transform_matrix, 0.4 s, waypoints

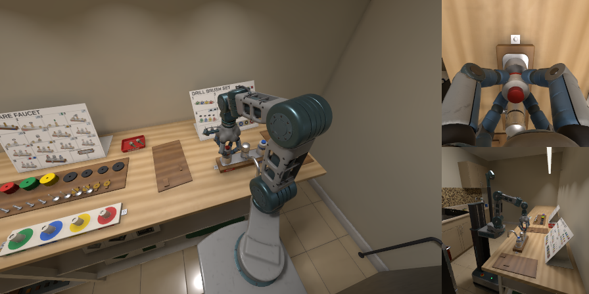R 487 -27 129, 0 0 -100, 72 -70 0, 34, tips 0 -26 156, 26 0 157, 0 27 157, -26 0 157. Base. Head -16 47. Camera 17 141 683, 65 -19 -73, -28 -96 0
matrix: 0.697 0.717 0.003 0.487 0.717 -0.697 -0.001 -0.027 0.001 0.002 -1.000 0.129; gripper: 0.034; thumb: 0.000 -0.026 0.156; index: 0.026 0.000 0.157; middle: 0.000 0.027 0.157; ring: -0.026 0.000 0.157
base: 0.000 0.000 0.000
head: -0.279 0.821

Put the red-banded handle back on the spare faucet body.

matrix: 0.697 0.717 0.003 0.488 0.717 -0.697 -0.001 -0.028 0.002 0.003 -1.000 0.110; gripper: 0.019; thumb: 0.000 -0.004 0.145; index: -0.010 0.000 0.134; middle: 0.000 -0.009 0.135; ring: 0.010 0.000 0.134
head: -0.277 0.820
